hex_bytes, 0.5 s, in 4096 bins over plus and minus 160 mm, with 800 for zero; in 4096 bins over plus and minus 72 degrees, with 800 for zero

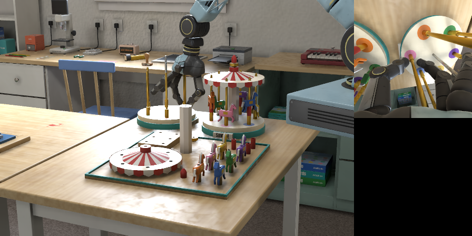R 23 481 2035, -13 99 7, -85 -15 51, 18, tips 0 -22 176, 30 120 161, 0 19 178, -30 119 162. Base. Camera 575, 0 26 97, 100 1 0

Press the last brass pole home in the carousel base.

7FA7CF93A800800800E1380080080080080E7F480080080080080D7F4800800800
